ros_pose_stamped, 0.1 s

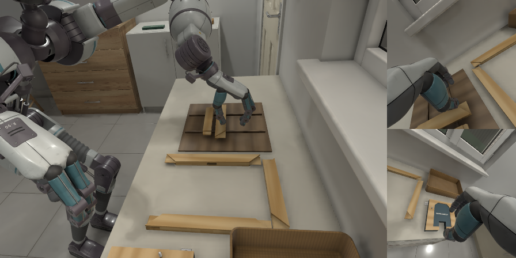R 586 -465 225, 0 0 -100, 97 -25 0, 54, tips 21 21 153, 30 95 155, 6 96 155. L 782 47 87, 1 0 -100, -98 -17 -1, 44, tips 21 -25 153, 30 -90 155, 6 -90 154. Camera 902 -680 548, -28 78 -55, 96 28 -9
right_pose: {position: {x: 0.5860, y: -0.4653, z: 0.2247}, orientation: {x: -0.791, y: -0.612, z: 0.000, w: 0.000}}
right_gripper: {position: 0.0544}
right_thumb: {thumb_x: 0.0214, thumb_y: 0.0205, thumb_z: 0.1534}
right_index: {index_x: 0.0297, index_y: 0.0950, index_z: 0.1549}
right_middle: {middle_x: 0.0059, middle_y: 0.0957, middle_z: 0.1545}
left_pose: {position: {x: 0.7822, y: 0.0471, z: 0.0871}, orientation: {x: -0.766, y: 0.643, z: -0.005, w: 0.001}}
left_gripper: {position: 0.0443}
left_thumb: {thumb_x: 0.0212, thumb_y: -0.0254, thumb_z: 0.1531}
left_index: {index_x: 0.0298, index_y: -0.0902, index_z: 0.1545}
left_middle: {middle_x: 0.0061, middle_y: -0.0900, middle_z: 0.1543}

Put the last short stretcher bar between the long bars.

right_pose: {position: {x: 0.5863, y: -0.4650, z: 0.2247}, orientation: {x: -0.791, y: -0.612, z: 0.002, w: 0.000}}
right_gripper: {position: 0.0543}
right_thumb: {thumb_x: 0.0216, thumb_y: 0.0199, thumb_z: 0.1534}
right_index: {index_x: 0.0297, index_y: 0.0944, index_z: 0.1549}
right_middle: {middle_x: 0.0059, middle_y: 0.0958, middle_z: 0.1545}
left_pose: {position: {x: 0.7438, y: 0.1040, z: 0.0811}, orientation: {x: -0.766, y: 0.643, z: 0.002, w: -0.001}}
left_gripper: {position: 0.0441}
left_thumb: {thumb_x: 0.0210, thumb_y: -0.0254, thumb_z: 0.1531}
left_index: {index_x: 0.0297, index_y: -0.0902, index_z: 0.1545}
left_middle: {middle_x: 0.0061, middle_y: -0.0897, middle_z: 0.1542}
